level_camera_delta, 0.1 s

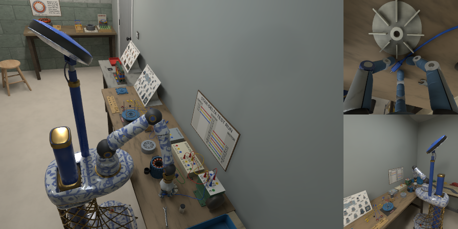R 106 1288 871, 0 100 0, 30 0 -95, 29, tips 0 -23 146, 19 11 146, -20 11 146. Base. Camera 1302, 7 59 80, 99 -11 0

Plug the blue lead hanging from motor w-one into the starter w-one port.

R500510500500500500501t500500500i500500500m500500500 B500500500
